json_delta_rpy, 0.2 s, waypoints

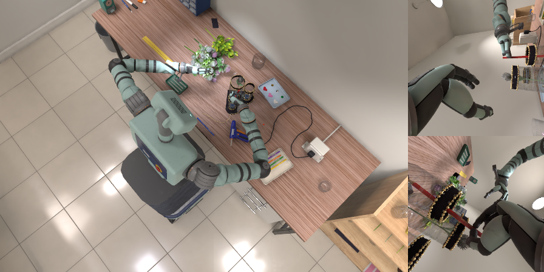R 556 35 194, 83 50 -25, -49 86 10, 0, tips 15 30 90, 16 45 91, 5 37 54. L 493 238 240, 87 -33 -38, 0 76 -66, 51, tips 13 -8 105, 18 -70 106, 3 -71 106. Base. Camera -132 -426 1753, 22 24 -95, 75 -66 1

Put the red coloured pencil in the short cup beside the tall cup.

{"right": {"position": {"x": 2.3, "y": -2.5, "z": -22.8}, "rotation": {"roll": 1.2, "pitch": 1.3, "yaw": 0.0}, "thumb": {"thumb_x": 0.8, "thumb_y": 2.3, "thumb_z": -1.1}, "index": {"index_x": 0.9, "index_y": -2.4, "index_z": -1.6}, "middle": {"middle_x": 0.0, "middle_y": 0.0, "middle_z": -0.1}}, "left": {"position": {"x": 0.1, "y": -0.1, "z": -0.1}, "thumb": {"thumb_x": 0.1, "thumb_y": 0.0, "thumb_z": -0.1}, "index": {"index_x": 0.0, "index_y": 0.5, "index_z": 0.0}, "middle": {"middle_x": 0.0, "middle_y": -0.2, "middle_z": 0.0}}, "base": {"forward": 0.0, "left": -0.1, "turn_left": 0.0}}
